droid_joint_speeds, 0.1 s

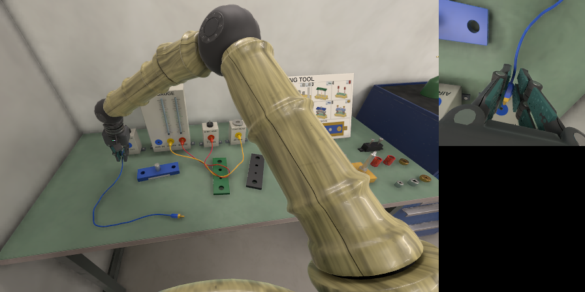R joints 121 -13 47 77 -45 -44 65, 763 319 88, 15 18 -97, -2 98 18, 14. Torso joints 665. Base. Camera 135 -12 621, 76 -10 -64, -14 -99 0

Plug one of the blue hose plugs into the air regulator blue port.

[-0.08, -0.01, -0.02, -0.12, 0.01, -0.03, -0.08, 1.00, -0.026, 0.000, 0.000, 0.00]
